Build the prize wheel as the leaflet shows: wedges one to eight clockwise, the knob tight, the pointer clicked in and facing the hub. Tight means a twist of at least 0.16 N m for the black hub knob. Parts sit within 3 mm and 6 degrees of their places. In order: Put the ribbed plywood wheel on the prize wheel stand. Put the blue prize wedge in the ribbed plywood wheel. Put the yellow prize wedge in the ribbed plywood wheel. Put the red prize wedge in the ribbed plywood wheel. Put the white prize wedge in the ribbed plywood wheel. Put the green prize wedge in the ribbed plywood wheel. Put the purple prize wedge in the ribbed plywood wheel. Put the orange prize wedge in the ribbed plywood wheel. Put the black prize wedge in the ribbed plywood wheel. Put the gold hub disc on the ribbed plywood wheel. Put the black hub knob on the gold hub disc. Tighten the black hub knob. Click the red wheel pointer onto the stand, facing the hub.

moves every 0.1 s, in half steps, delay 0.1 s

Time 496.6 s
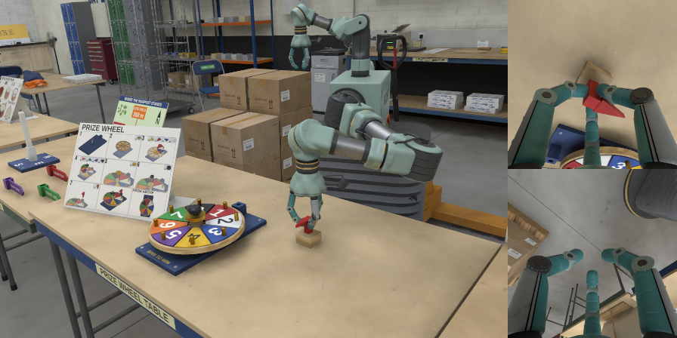C520 R559564780500600500448500415030t500477647i520512647m480512647e621534765 L533631506500600500529500404014t500515644i513493643m487491644e601589499

L502464499t500485492i483510490m520514486
L502458499
L500454500e493480494
L497456503
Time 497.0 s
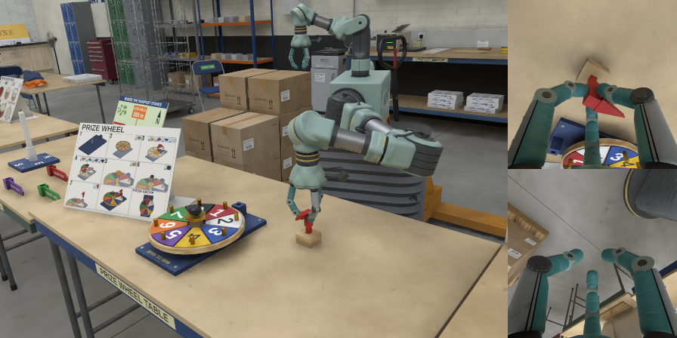C520 R559564780500600500448500415030t500477647i520512647m480512647e621534765 L533624505500600500529500404015t500516644i513493643m486491644e601585498

L479458518
L461462534
L438470553e417470478
L422478566m519515486e398476478
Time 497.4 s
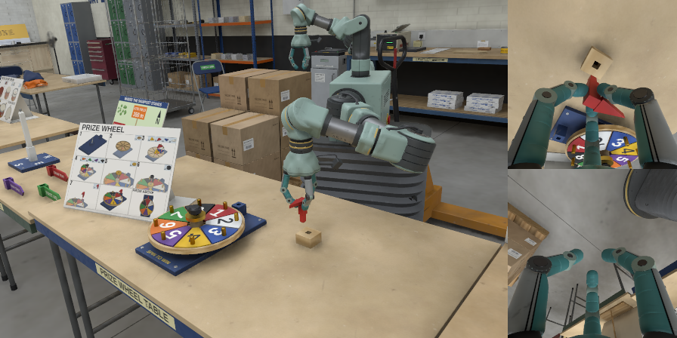C520 R559564780500600500448500415030t500477647i520512647m480512647e621534765 L529618510499600499529500404015t500516644i513493643m486491644e595582496

L413486572e377490483
L410490573e369504489
L410494573
L412496575
